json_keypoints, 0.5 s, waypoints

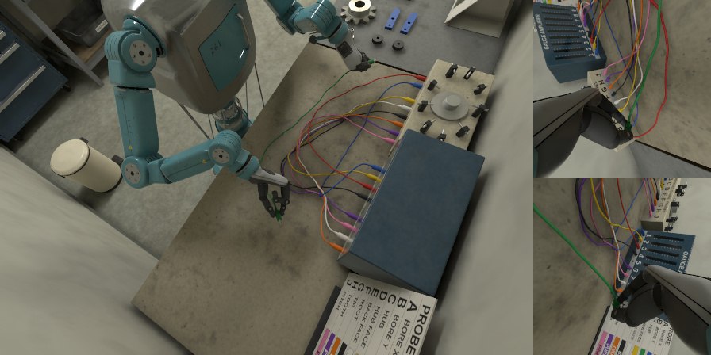R 529 -370 125, 46 -63 -62, 68 70 -21, 2, tips 13 34 124, 16 57 126, 6 45 63. L 531 210 113, 47 62 -63, -67 71 21, 1, tips 14 -35 124, 16 -58 126, 6 -45 63. Base. Camera 678 -498 821, -30 26 -92, 85 51 -13
{"right": {"points": [473.9, -294.4, 200.2, 521.2, -378.2, 127.7, 536.3, -362.8, 123.1], "thumb": [13.0, 34.3, 124.2], "index": [16.0, 57.3, 125.8], "middle": [6.3, 45.4, 62.8]}, "left": {"points": [474.8, 134.6, 188.2, 523.9, 217.0, 115.4, 538.0, 202.0, 111.0], "thumb": [13.7, -35.4, 124.0], "index": [15.6, -58.1, 126.1], "middle": [6.3, -44.7, 62.8]}, "base": [0.0, 0.0, 0.000]}

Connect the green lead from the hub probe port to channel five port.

{"right": {"points": [520.3, -234.3, 191.2, 588.6, -302.1, 118.7, 596.4, -284.7, 112.6], "thumb": [15.4, 47.6, 120.2], "index": [17.9, 44.3, 121.3], "middle": [6.3, 45.4, 62.6]}, "left": {"points": [526.3, 152.5, 179.2, 595.4, 219.6, 106.9, 603.0, 202.2, 100.7], "thumb": [16.1, -52.0, 118.1], "index": [18.2, -41.1, 120.0], "middle": [6.3, -44.7, 63.6]}, "base": [-0.2, -0.1, 0.000]}
